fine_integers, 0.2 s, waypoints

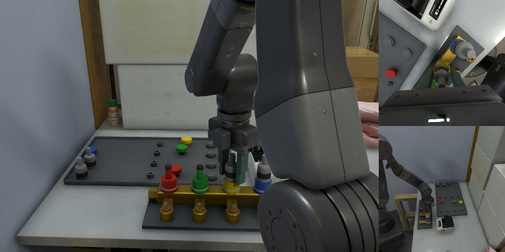R 395 -48 838, 0 -1 -100, -95 -33 0, 42. Base. Camera -186 249 1228, 87 -30 -39, -33 -94 -1
39519,-4795,83844,25547,-18207,91,4152,0,0,0

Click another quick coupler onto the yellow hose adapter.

39545,-4797,83969,25551,-18208,97,4152,-5,0,0
